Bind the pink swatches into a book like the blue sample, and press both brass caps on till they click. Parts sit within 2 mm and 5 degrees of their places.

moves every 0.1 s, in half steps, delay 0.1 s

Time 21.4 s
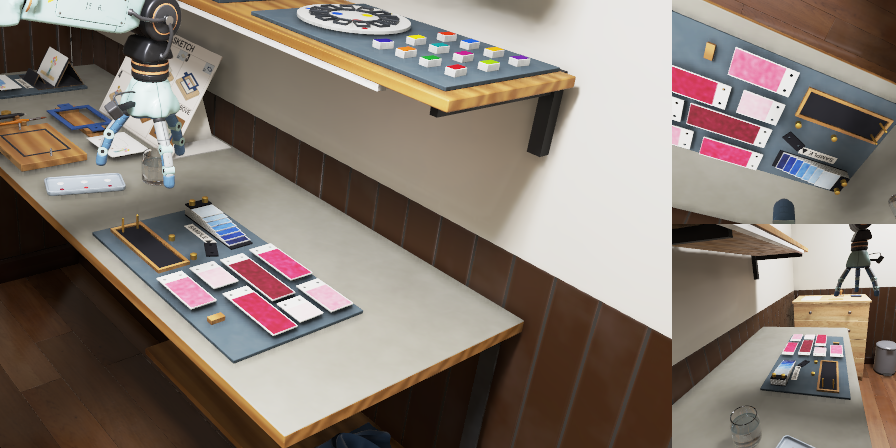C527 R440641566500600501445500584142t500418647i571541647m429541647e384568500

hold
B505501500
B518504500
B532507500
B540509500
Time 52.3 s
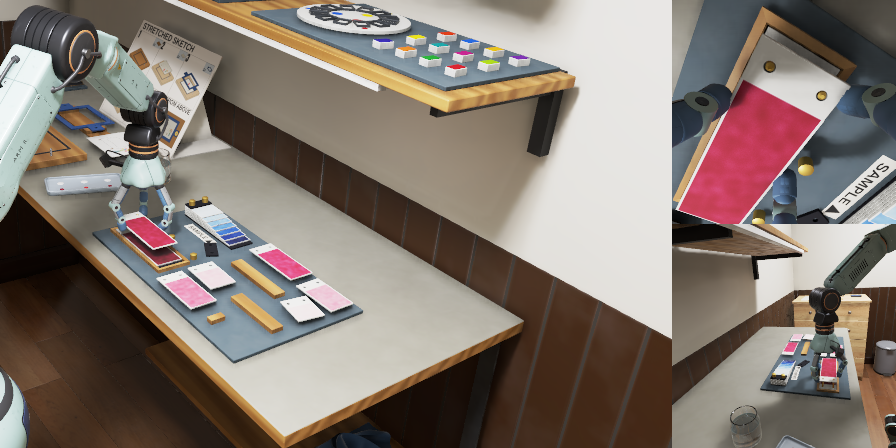C527 R422702628498600499576502565073t500456647i538523647m462523646e405592558

R500522500
R500516500
R500506500
hold
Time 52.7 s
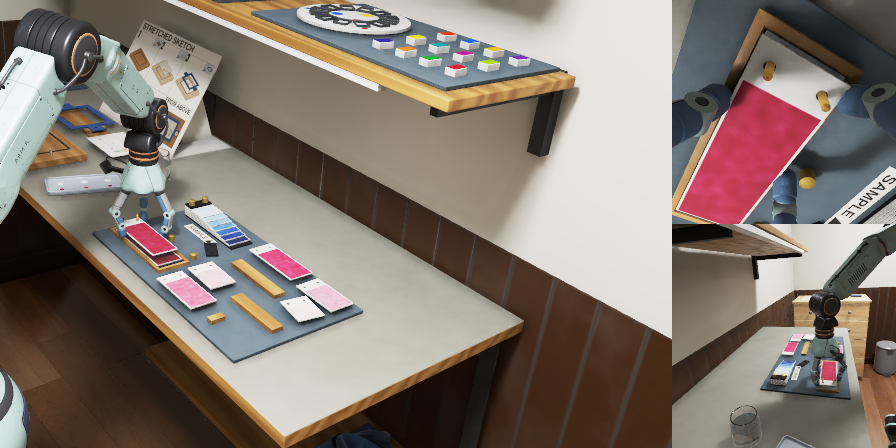C527 R422705628498600499576502565073t500456647i538523647m462523646e405593559

hold
Rt500501499i501500500m499500500
Rt500501500i501500500m499500500
Rt500499500i501500500m499500500
Rt500498500i502501500m498501500
Rt500496500i504502500m496502500
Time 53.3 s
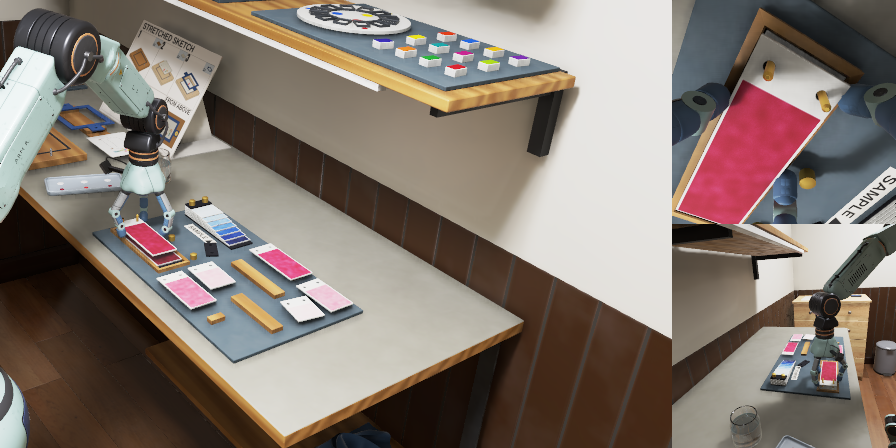C527 R422706628498600499576502565076t500454647i539524647m461524646e405593559

R500498500t500494500i506503500m494503500
R502486501t500496500i504502500m496501500
R506472501i502500500
R524464496t500500499
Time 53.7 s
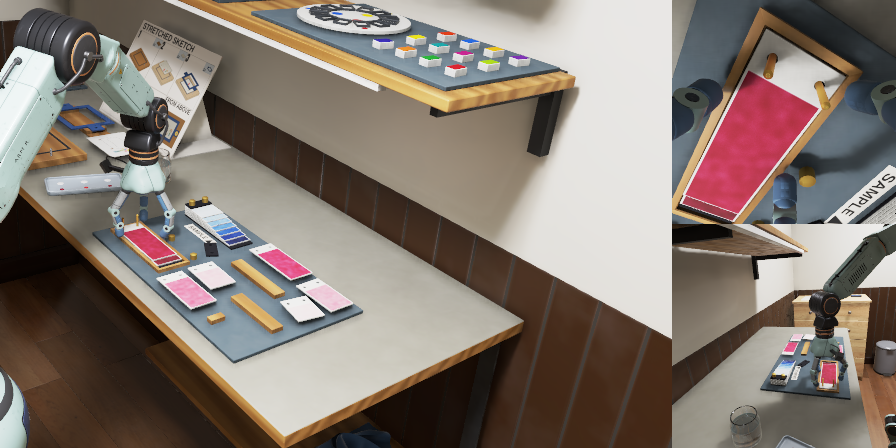C527 R422704628498600499576502565086t500448647i544526647m456526647e405593559

R548462492
R577474488t500501500
R594490485
R601500484
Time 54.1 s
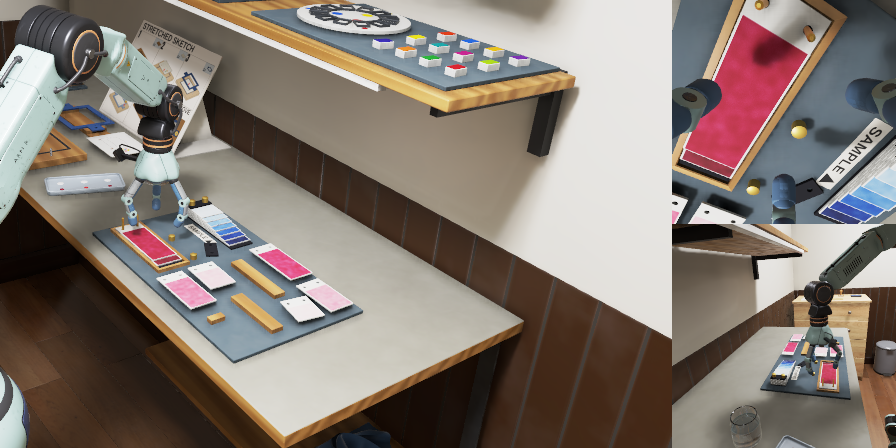C527 R432697627498600499576502565086t500449646i544525647m456525647e408591556

R601502484
R602502482
R601500484
R601500484
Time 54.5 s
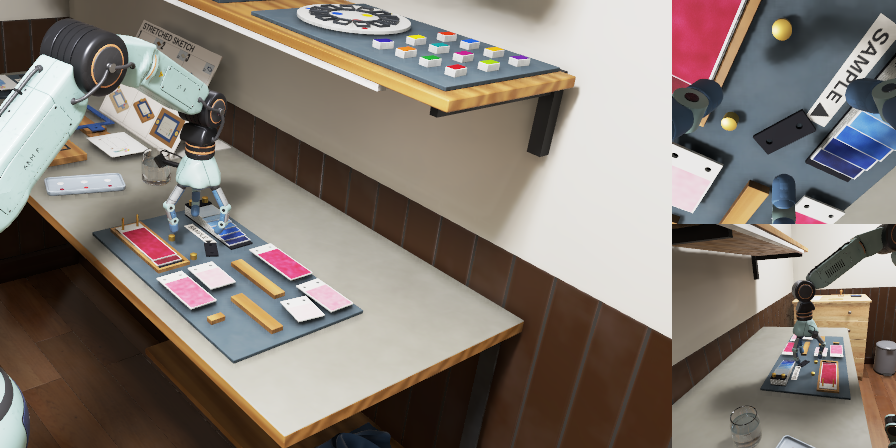C527 R454697623498600499576502565086t500449647i544525647m456525647e418596555

R603500485502500496500
R601500484
R599502483
R594508485
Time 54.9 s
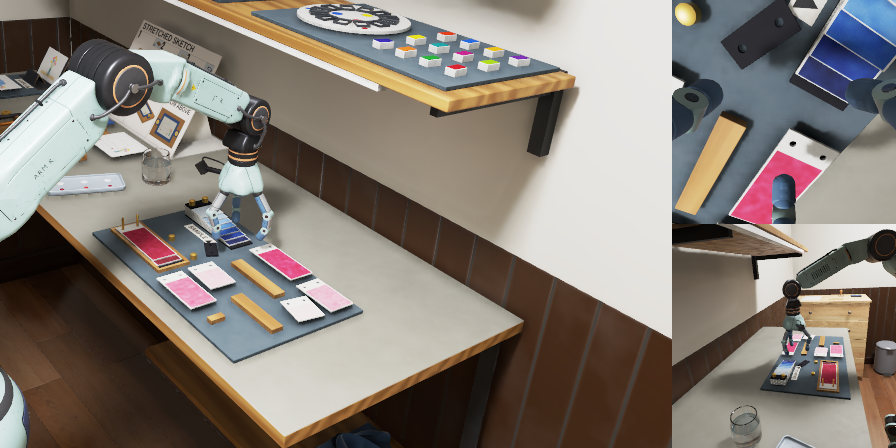C527 R476697620499600500576501565086t500449647i544525647m456525647e428603555

R586516488
R557522492
R531526495
R512518499
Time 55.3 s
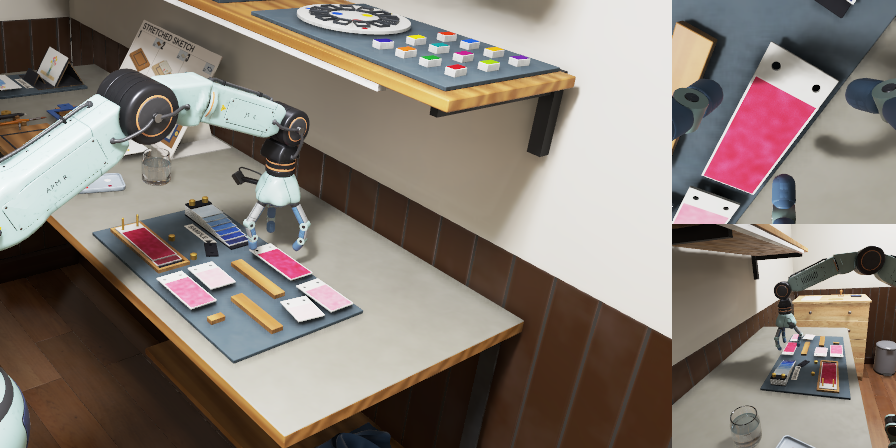C527 R494700617499600500576501565086t500449647i544525647m456525647e437614556

hold
hold
R498500499
hold
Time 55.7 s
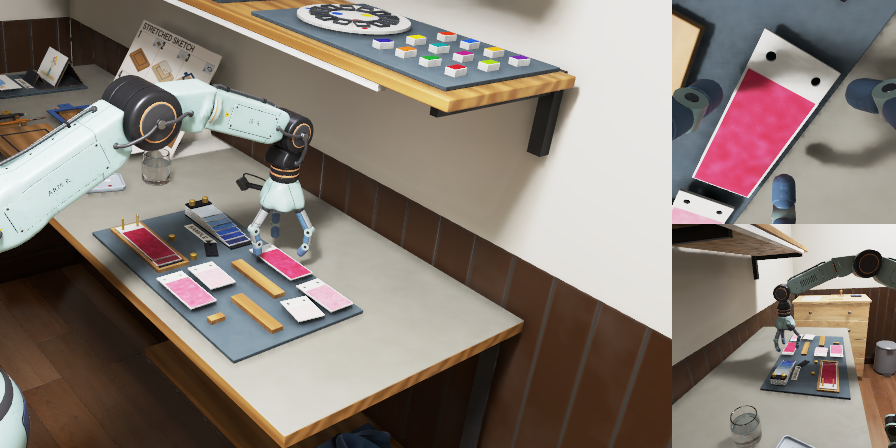C527 R495702617499600500576501565086t500449647i544525647m456525647e438616556

R500500500
R502508501
R503518499
R503526499
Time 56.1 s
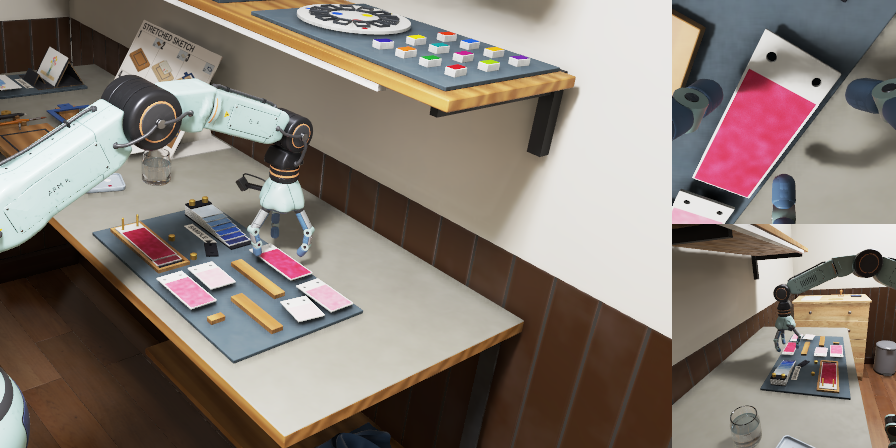C527 R495703617499600500576501565086t500449647i544525647m456525647e438616556

R500526500
R500516500
hold
hold
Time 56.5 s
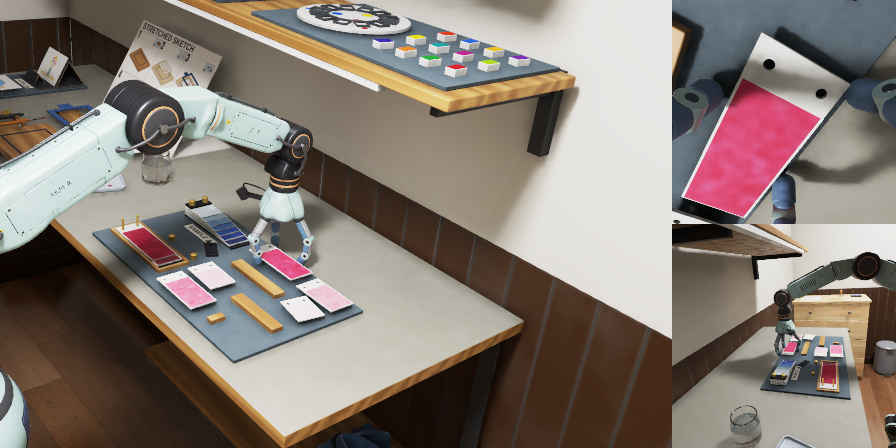C527 R495708617499600500576501565086t500449647i544525647m456525647e439618557

hold
Rt500508500i495497500m505497500
hold
hold
Rt500504499i496498500m504498500
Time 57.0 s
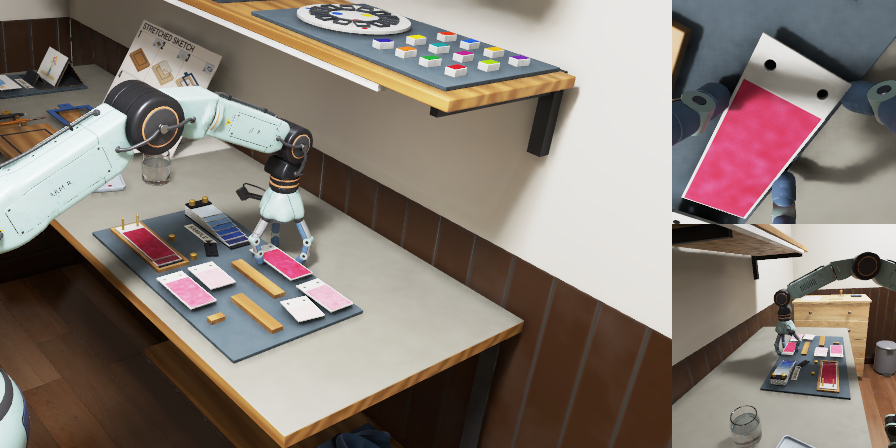C527 R495708617499600500576501565078t500454647i541524647m459524647e439618557

Rt500506499i495497500m505497500
Rt500508498i493495499m506495499
Rt500509498i493494499m506494499
Rt500510498i494493499m505493499
Rt500511499i496492499m504492500
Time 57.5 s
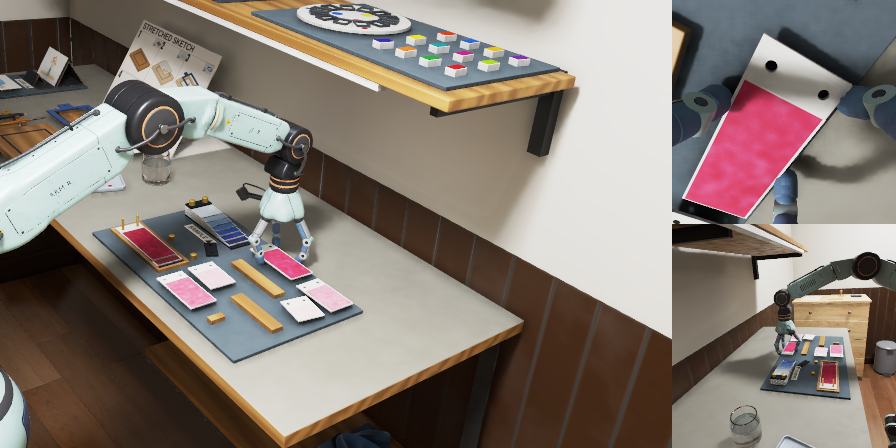C527 R495708617499600500576501565073t500456646i537523647m462524646e439618557

hold
hold
R500484500
R496466500
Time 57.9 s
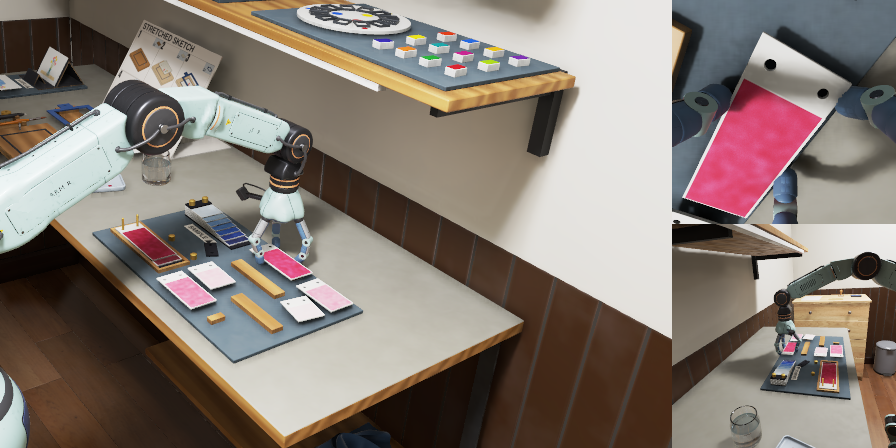C527 R495708617499600500576501565072t500456647i537523647m462523647e439618557

R479454503
R456452508
R430468513
R409488514
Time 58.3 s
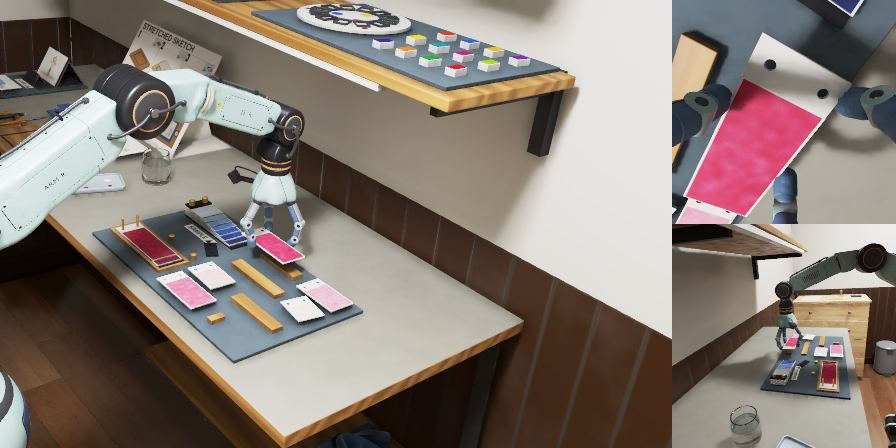C527 R489698618500600500576500565072t500456647i537523647m462523647e435611555

R400498514
R399500516
R399500516500500500500
R399500516
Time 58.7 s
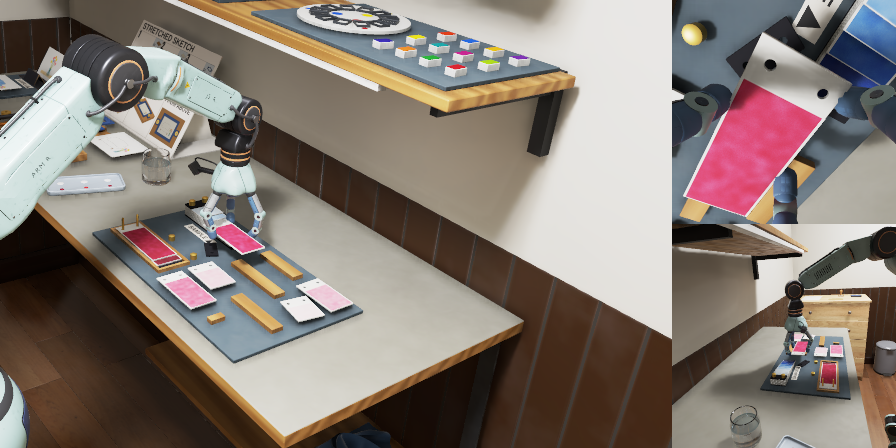C527 R467698621500600500576500565072t500456647i537523647m462523647e425601555

R399500516
R399500516
R400500514
R399500516500500500500
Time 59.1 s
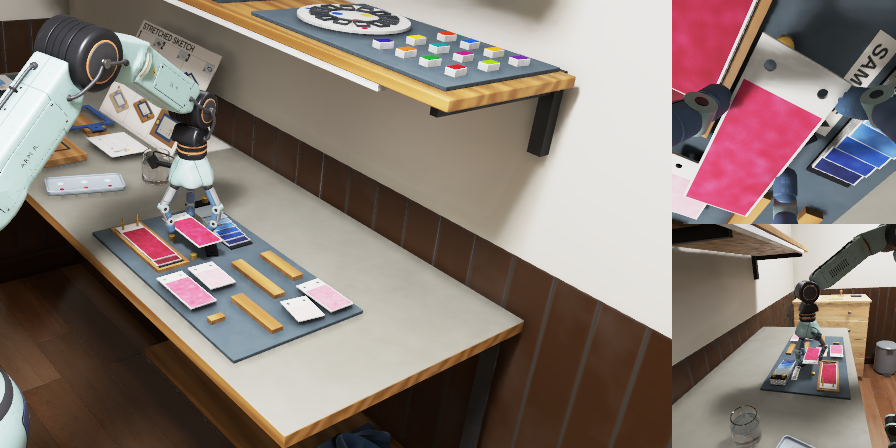C527 R445698624500600500576500565072t500456647i537523647m462523647e414594555

R404502516
R413504514
R434508508
R459510507
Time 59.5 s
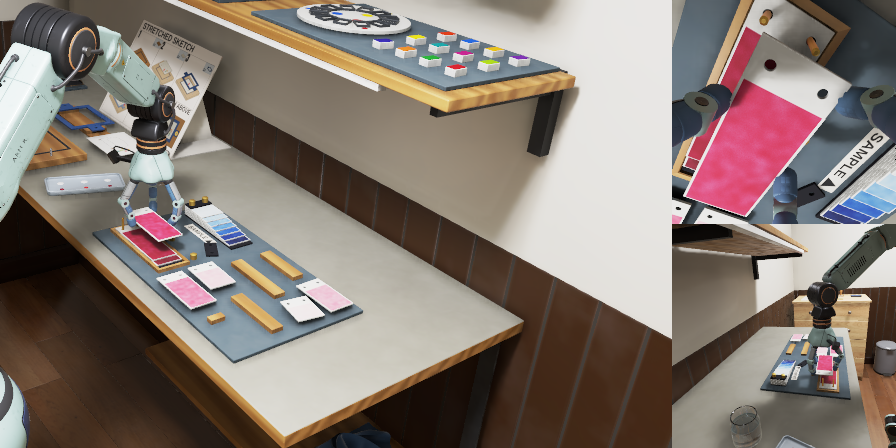C527 R426698627501600500576500565072t500456647i537523647m462523647e406590556

R480508504
hold
hold
hold
R504502500
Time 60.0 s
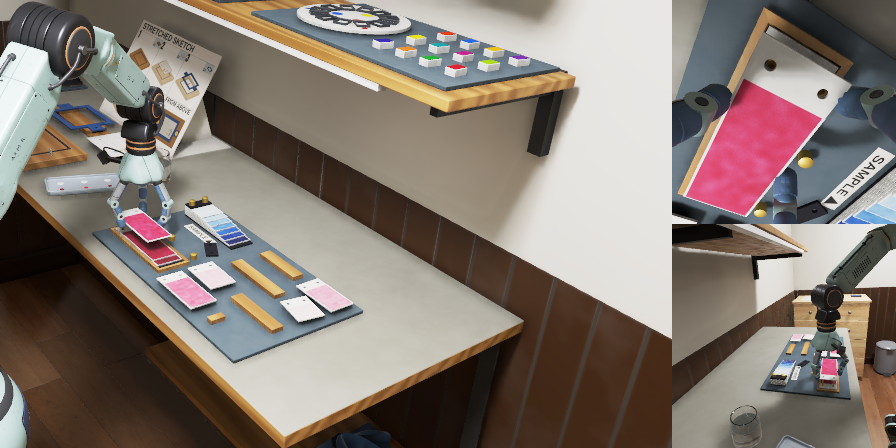C527 R422700628500600500576500565072t500456647i537523647m462523647e404590556

R504504500
R504508502
R502510501
R500506500
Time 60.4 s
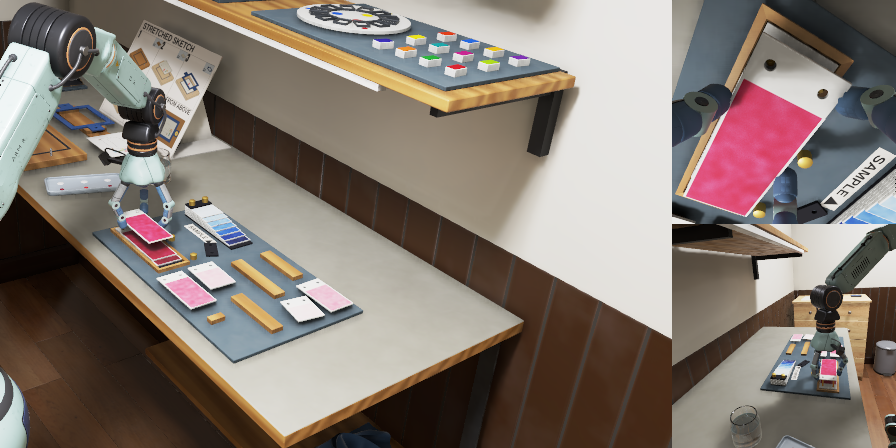C527 R422701628500600500576500565072t500456647i537523647m462523647e404591557

hold
hold
hold
R498500499
R498504499
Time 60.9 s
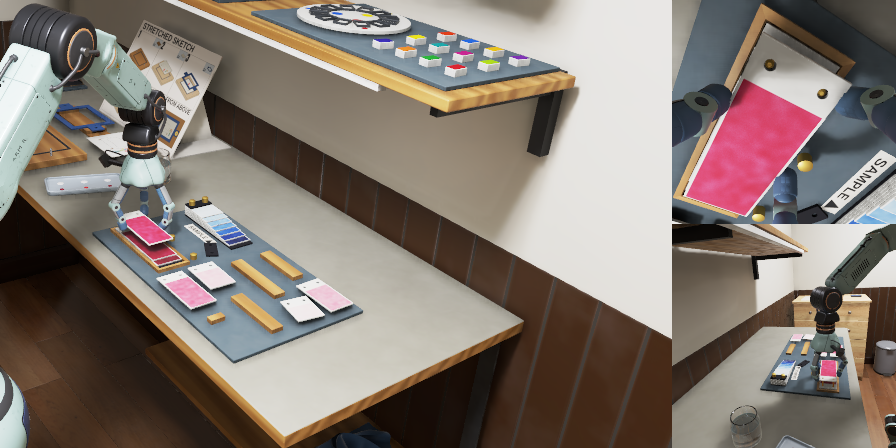C527 R422701628500600500576500565072t500455647i537522646m462523647e404591557

R500510500
R500518500
R500524500
R500516500
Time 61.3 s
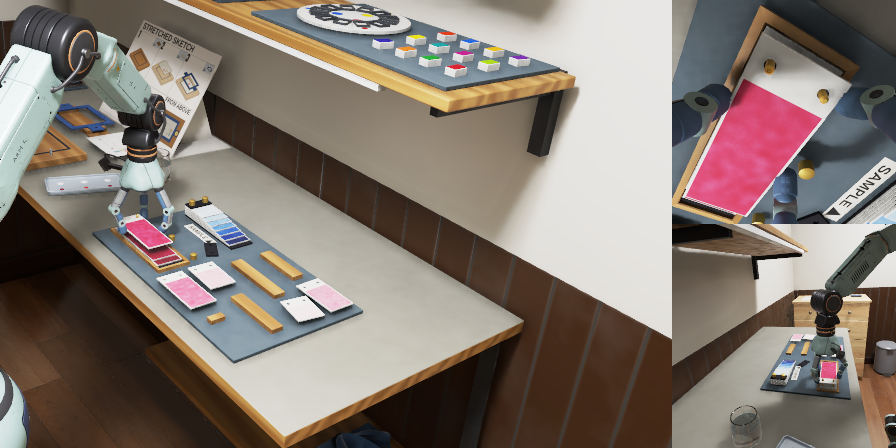C527 R422704628500600500576500565072t500455647i537522646m462523647e404592558

R500506500
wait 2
Rt500501500i501500500m499500500
Rt500501500i499500500m500500501
Rt500498500i502501500m498501500
Rt500496500i504501500m497501500
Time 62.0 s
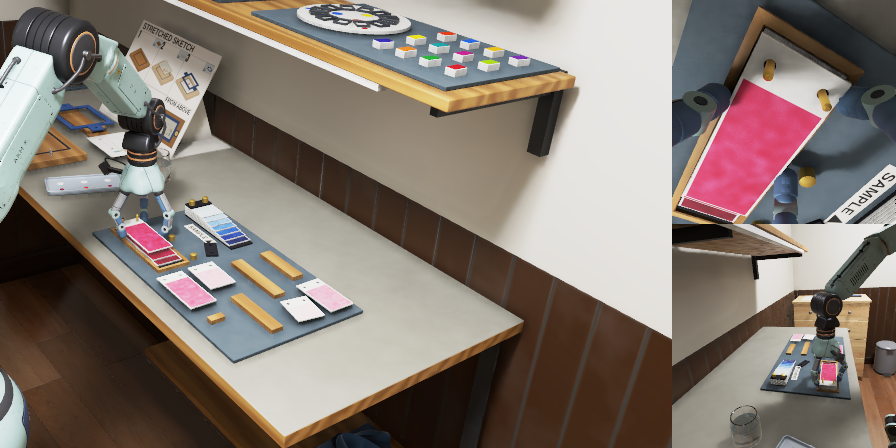C527 R422706628500600500576500565074t500454647i537523647m462524647e405593559

Rt500494500i507503500m494502499
R500498500i506502500
R500484500m497501499
R504468495t500500499
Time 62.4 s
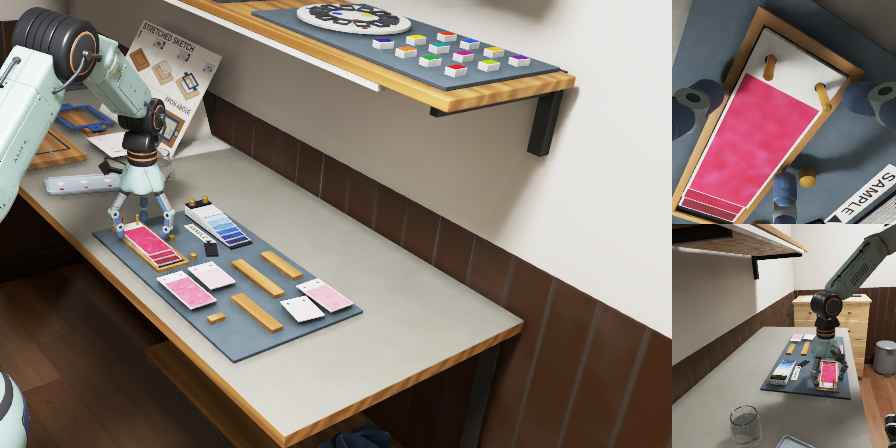C527 R422705628500600500576500565084t500449647i542526647m457526647e405593559

R517460473
R534464448
R550478424
R558494412
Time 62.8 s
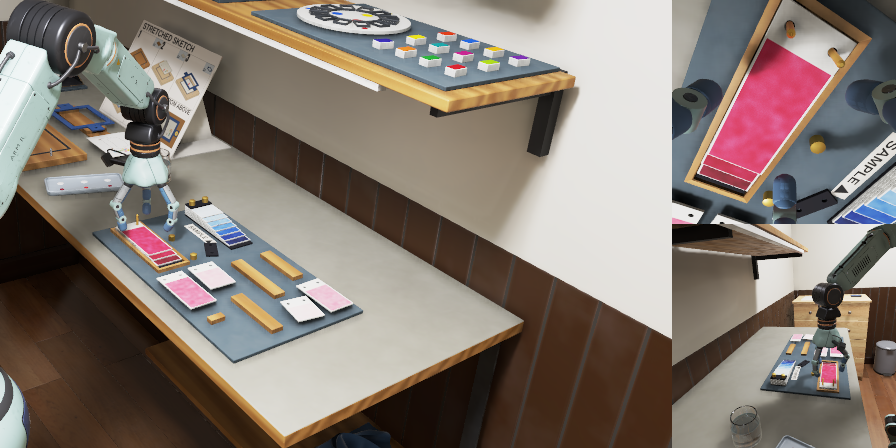C527 R426698622500600500576500565086t500449646i544526646m456526646e405587552

R560500407
R560500407498498499500
R559500406
R559500406
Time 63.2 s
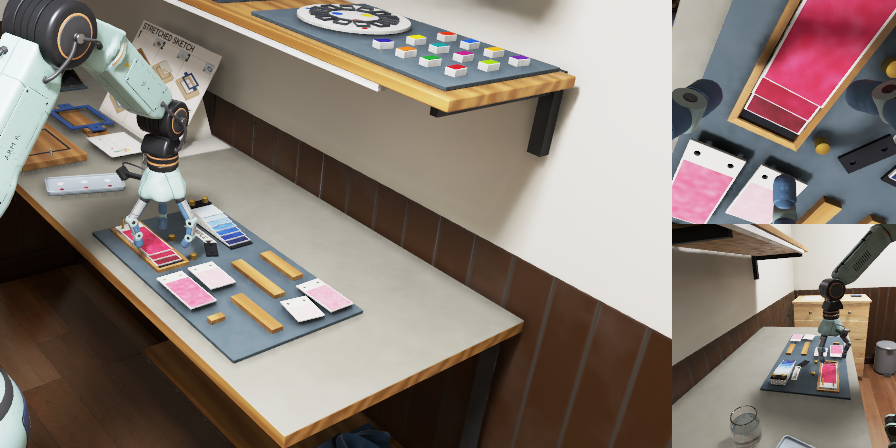C527 R439697603500600500576500565086t500449646i544526646m456526646e409581541

R558506412
R552514419
R536522444
R520526472
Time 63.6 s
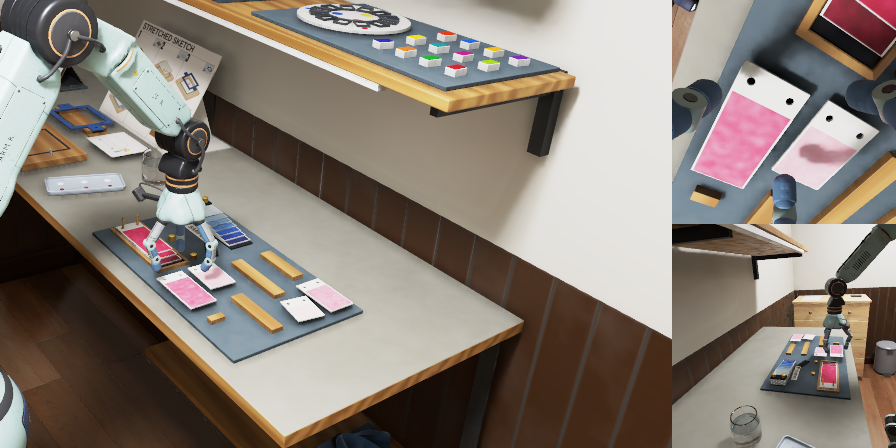C527 R451699583500600500575500566086t500449646i544526646m456526646e412578532

R508520488
hold
hold
hold
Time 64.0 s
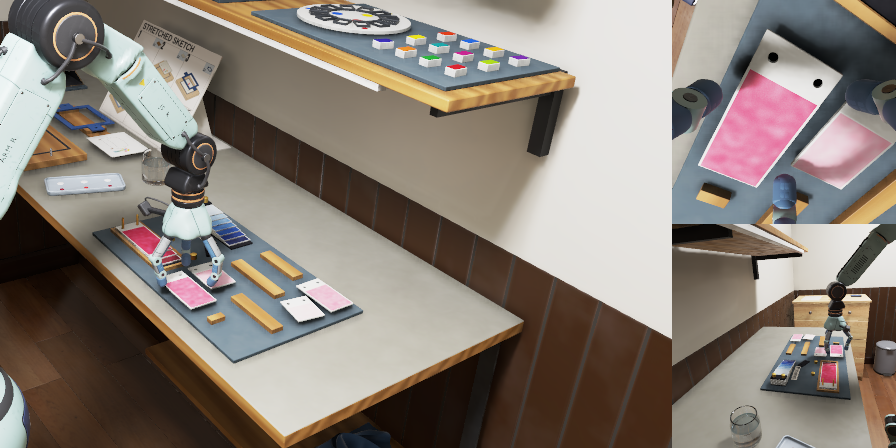C527 R454703580500600500575500566086t500449646i544526646m456526646e414579532

R502508501500502500500
R503516499
R503524499
R500526500
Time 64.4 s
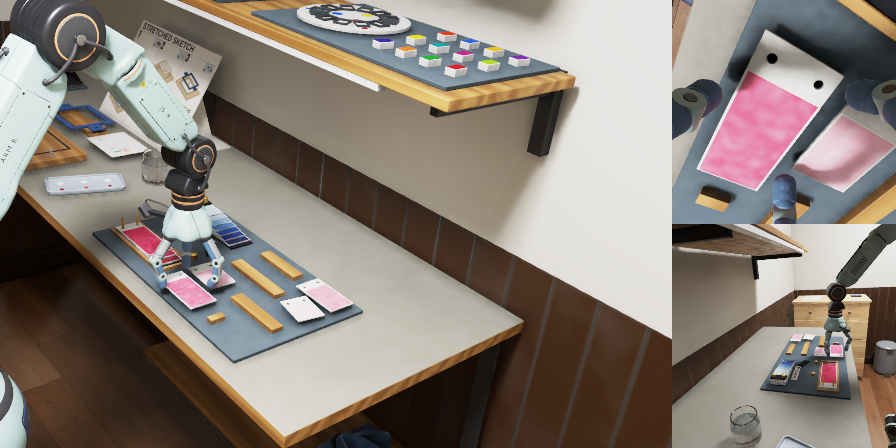C527 R454704579500600500576500565086t500449646i544526646m456526646e415579532

R500518500
hold
hold
hold
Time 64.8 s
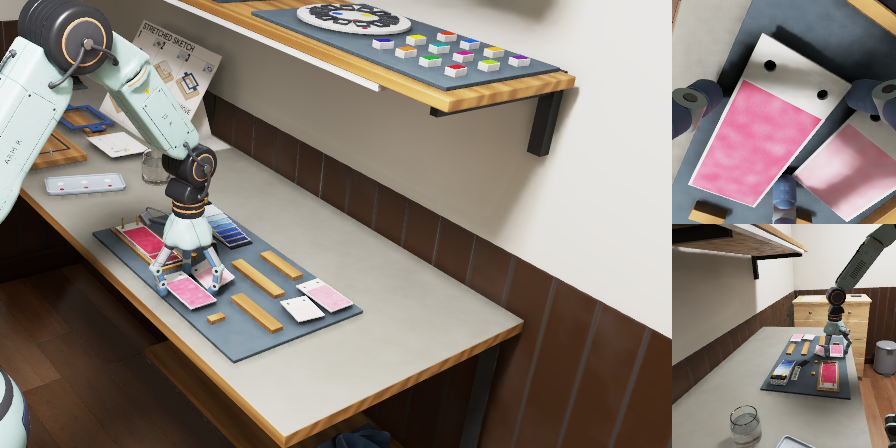C527 R454708579500600500576500565086t500449646i544526646m456526646e416581534

Ri498499500m500499500
Rt500508500i495497500m505497500
hold
hold
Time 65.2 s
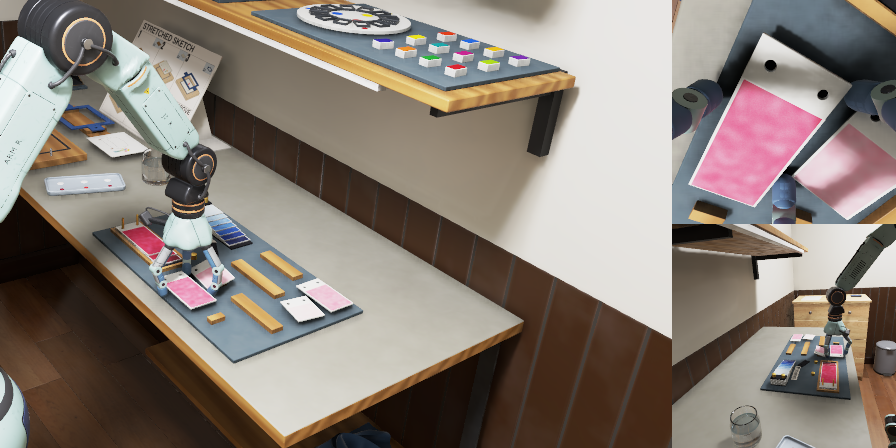C527 R454708579500600500576500565083t500450646i542525646m457525646e416581534

Rt500504500i498498500m503498500
Rt500506500i497497500m504496500
Rt500508500i496495500m506495500
Rt500509500i495494500m506493500
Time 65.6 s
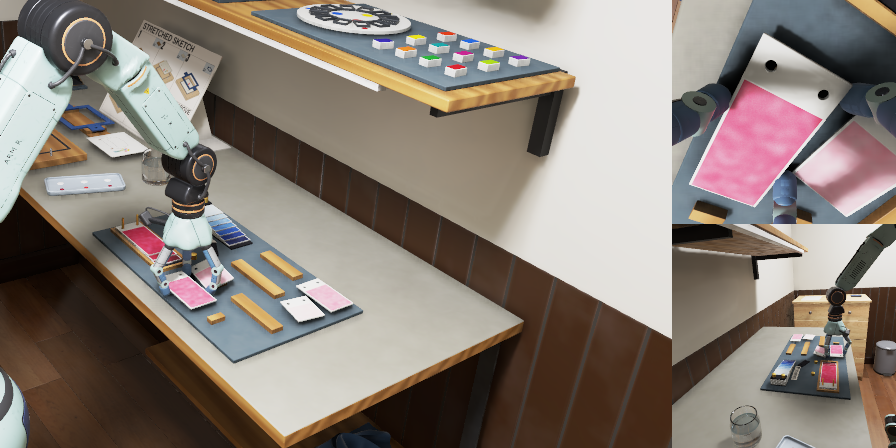C527 R454708579500600500576500565076t500455647i540524647m460524647e416581534

Rt500510500i495493500m506492500
Rt500511499i495492499m505492499
hold
hold
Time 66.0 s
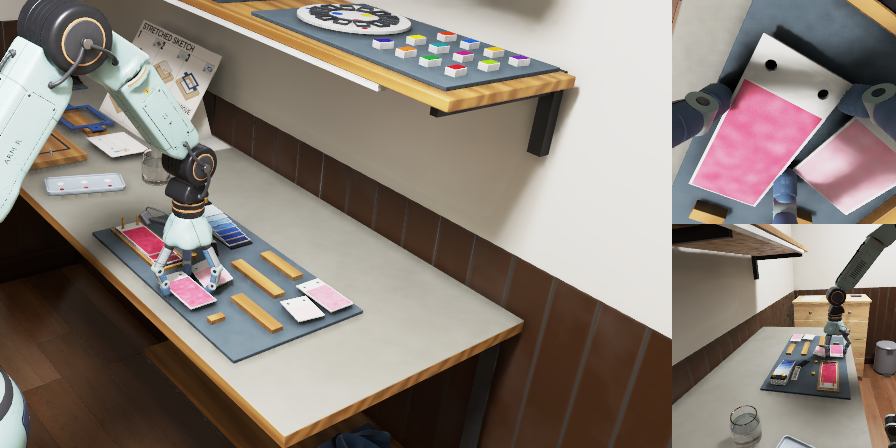C527 R454708579500600500576500565073t500456648i538523647m462523647e416581534

R500482500
R497464505
R484452523
R468454547
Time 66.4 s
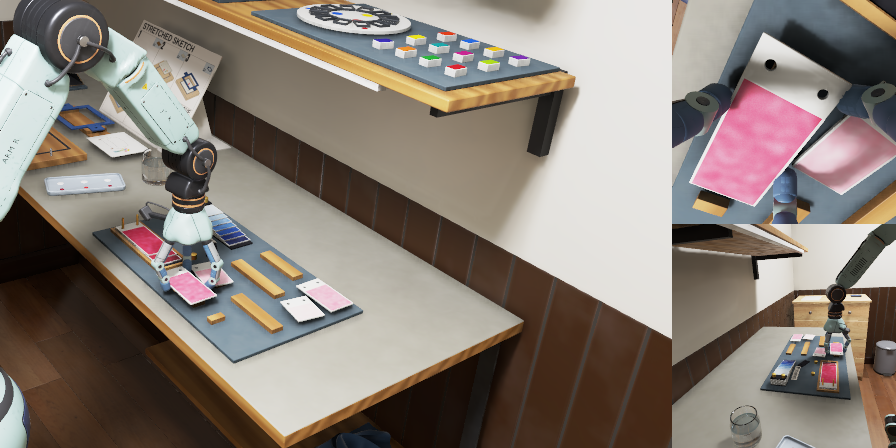C527 R454704580500600500576500565073t500456648i538523647m462523647e414579533

R453470570
R446490585
R440500593
R440502593
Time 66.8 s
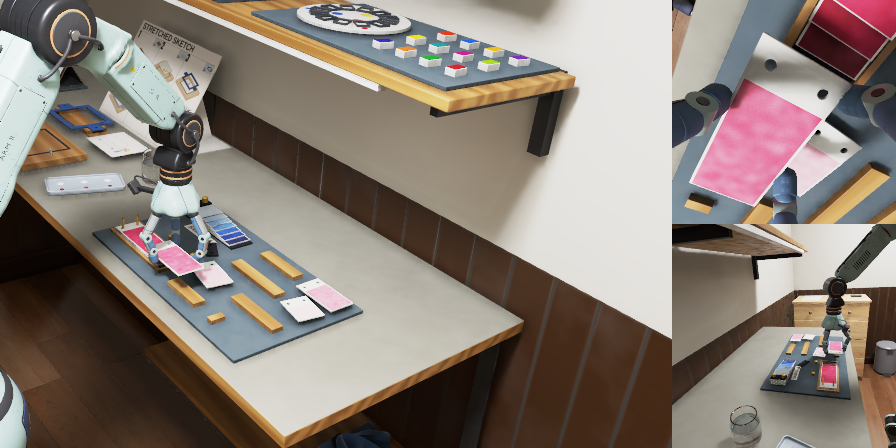C527 R445697594501600500576500565073t500456648i538523647m462523647e410579536

R437500594
R438500592
R441502589
R447504583
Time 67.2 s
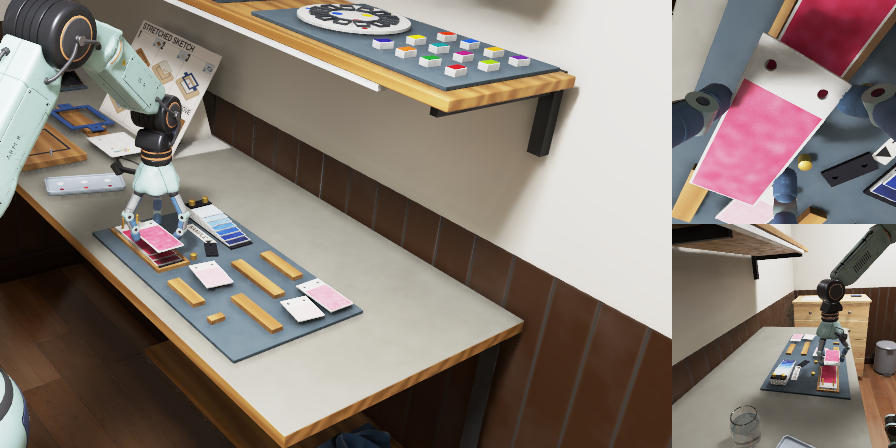C527 R431697614501600499576500565073t500456648i538523647m462523647e407584547

R459510562
R474512541
R489508519
hold
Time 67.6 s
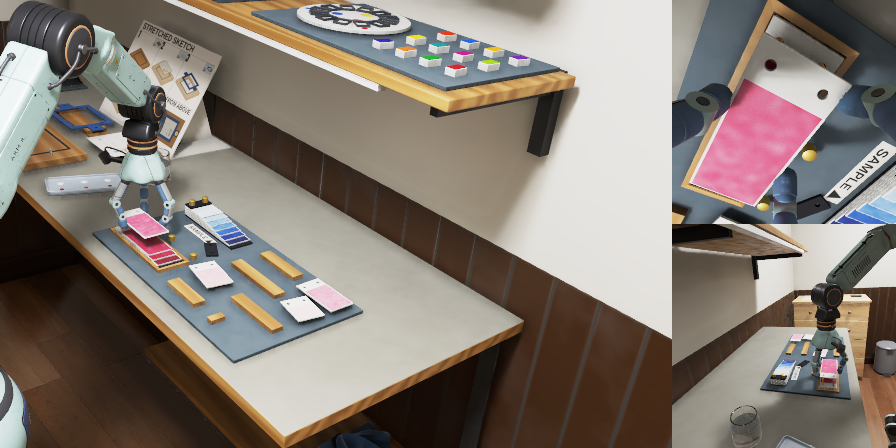C527 R422699627500600499576500565073t500456648i538523647m462523647e404590556

hold
hold
R503504499501500503500
R504506497498500504500
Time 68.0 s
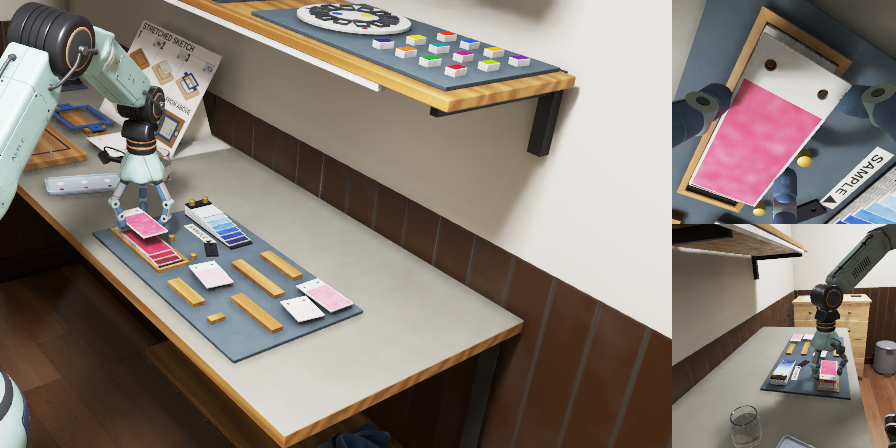C527 R422700628500600500576500565073t500456648i538523647m462523647e404591557

R504508497
R501510498499500502500
R500508500
hold
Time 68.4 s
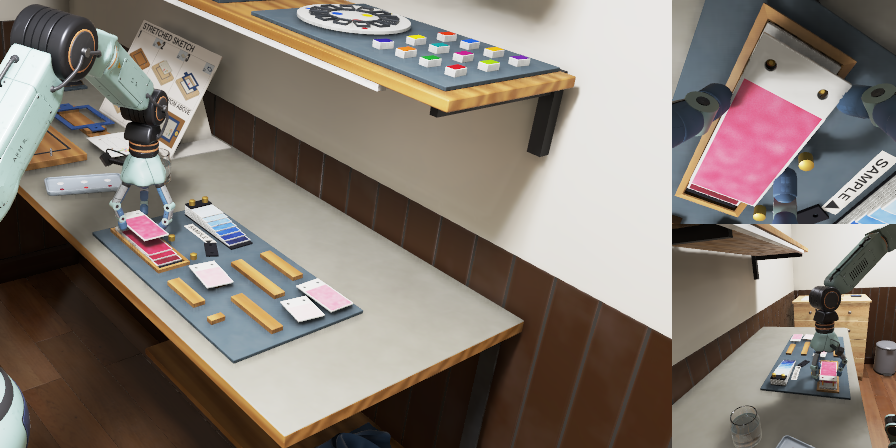C527 R422701628498600499576502565073t500456648i538523647m462523647e405592557

hold
hold
R500502500
R500508500
R500518500
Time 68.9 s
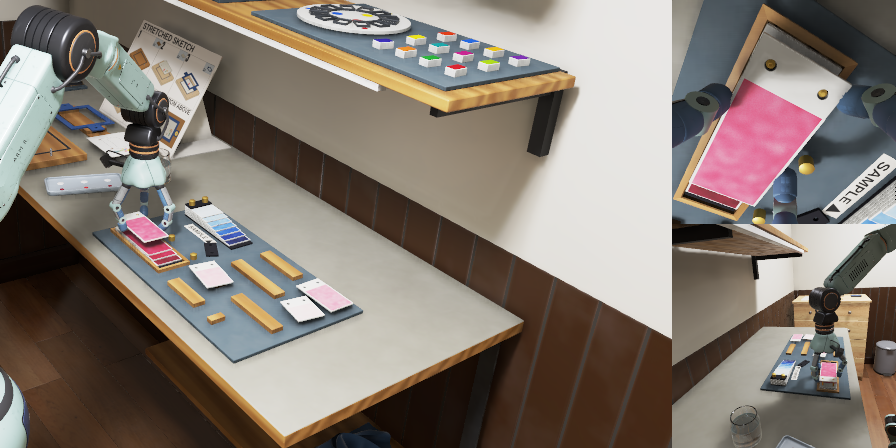C527 R422702628498600499576502565073t500456648i538523647m462523647e405592558

R500522500
R500516500
hold
hold
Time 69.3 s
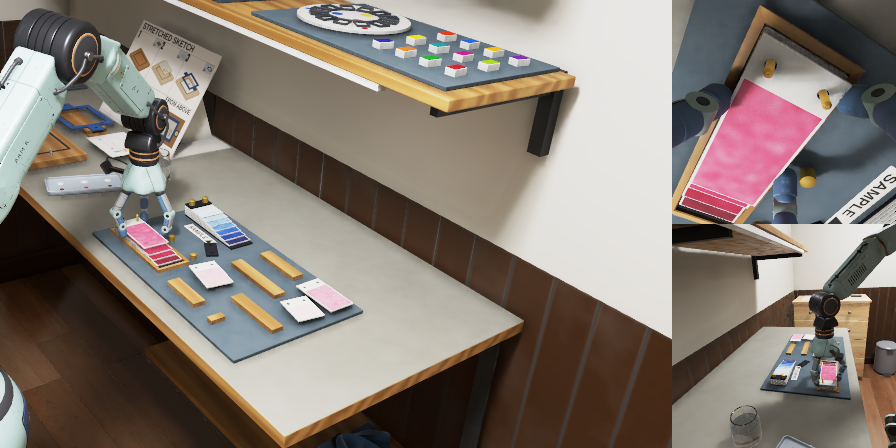C527 R422706628498600499576502565073t500456648i538523647m462523647e405593559

hold
Rt500501500i501500500m499500500
Rt500501500i500500501m500500501
Rt500498500i502501500m498501500
Rt500496500i503501500m497501500
Rt500493499i506503499m494502499
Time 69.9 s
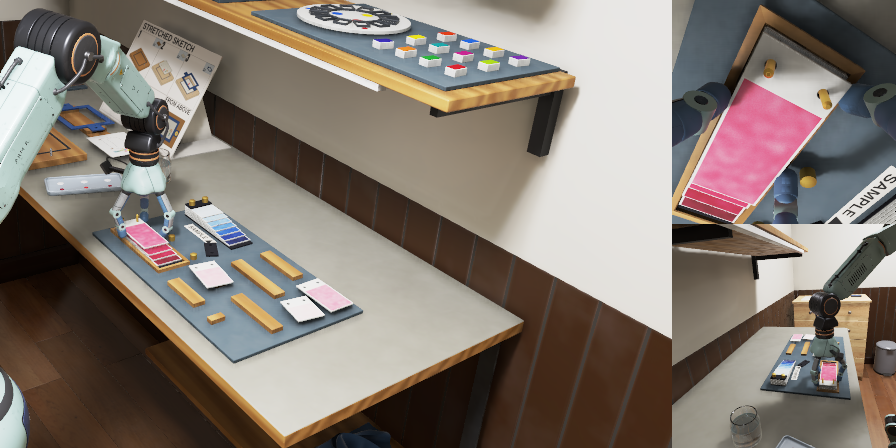C527 R422706628498600499576502565076t500454648i540524647m461524647e405593559

R500498500i505502499
R500486500t500498499i503501500
R504472500m499500500
R524464492
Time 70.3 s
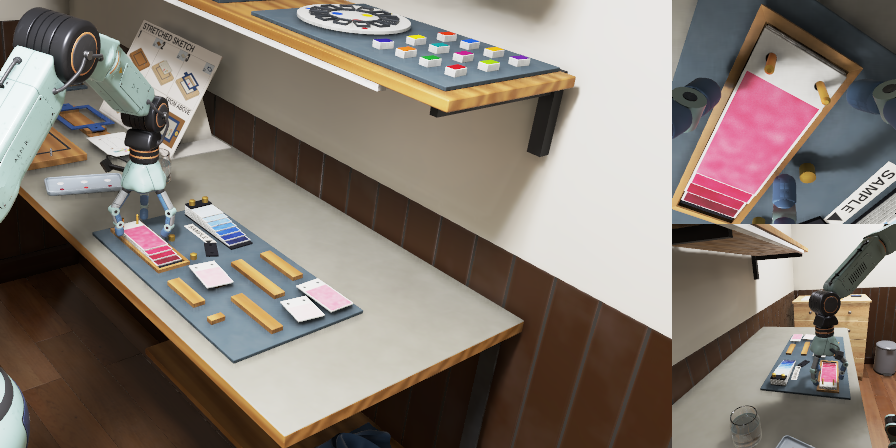C527 R422703628498600499576502565087t500448647i544526647m456526647e405593559

R545462480
R570474469
R587490462
R593500458
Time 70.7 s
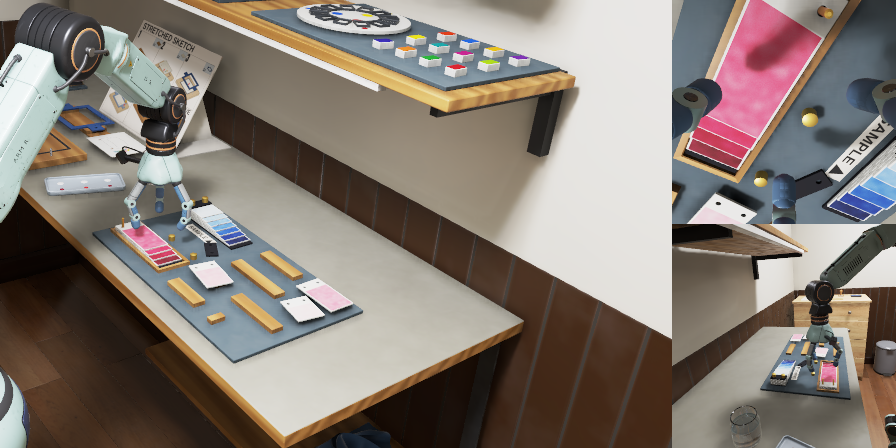C527 R434697623498600499576502565087t500449647i545526647m456526647e408590554

R595500459
R595500459
R595500459
R594500457499500497500
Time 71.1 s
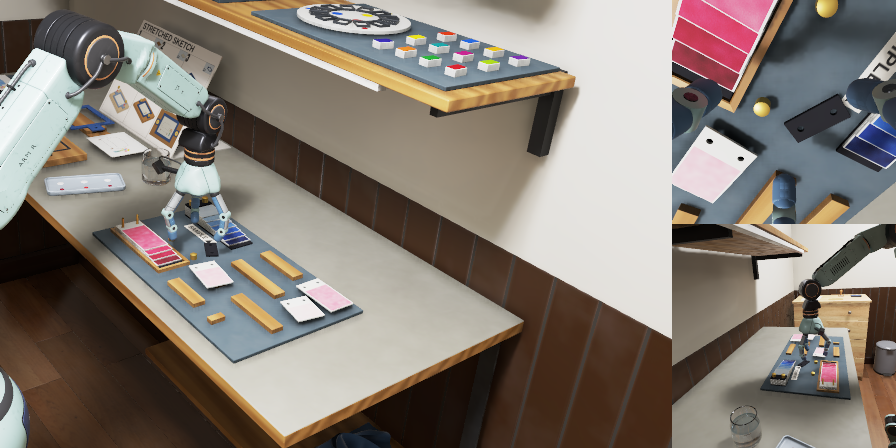C527 R455697614498600499576502565087t500449647i545526647m456526647e416591550

R596500457
R595502459501500498500
R595502459
R596500457
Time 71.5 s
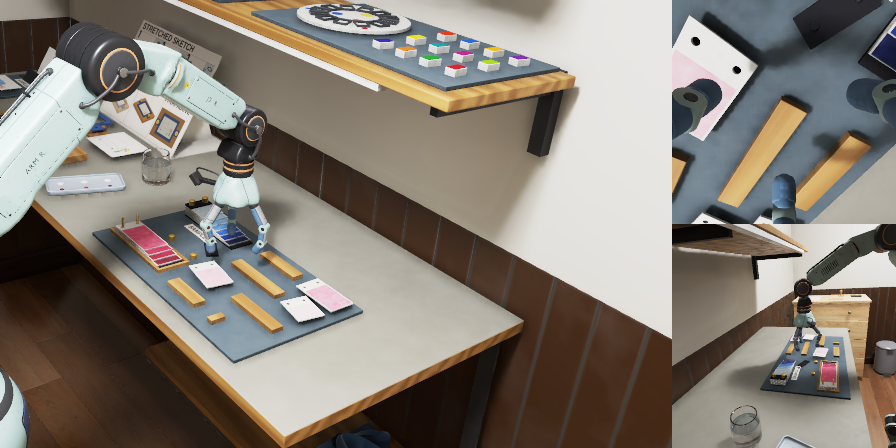C527 R475697605499600500576501565087t500449647i545526647m456526647e425594547

R593500458
R592500460
R595500459
R595500459499500497500
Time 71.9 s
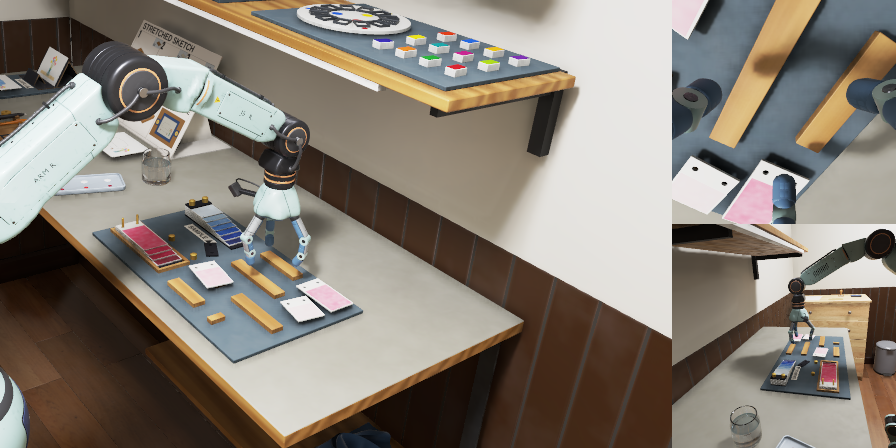C527 R496697596498600500576501565087t500449647i545526647m456526647e435600544

R595502459
R590508461
R579516465501500498500
R553524477
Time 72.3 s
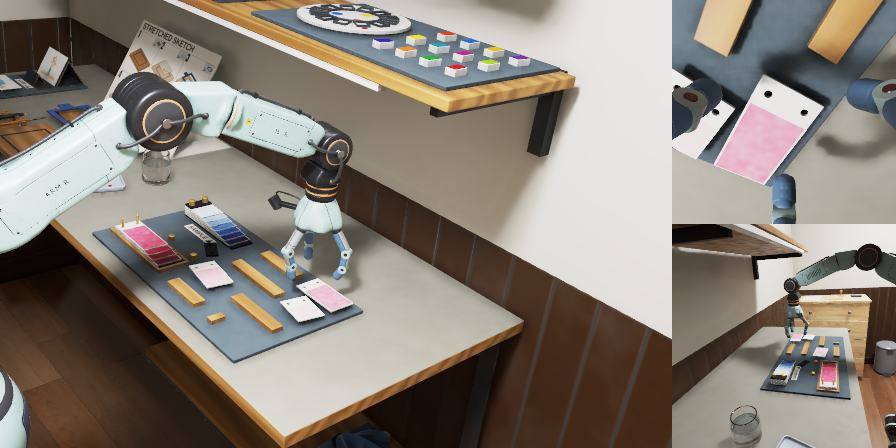C527 R516698587499600499576501565087t500449647i545526647m456526647e445610542

R528526489
R511516496
R503506499
hold
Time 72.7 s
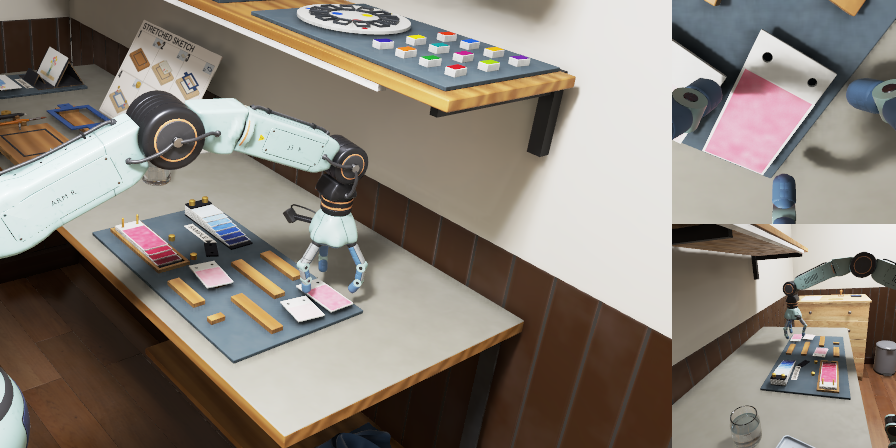C527 R522702585500600500576500565087t500449647i545526647m456526647e450617541

hold
R504508502
R508516502
R506516501
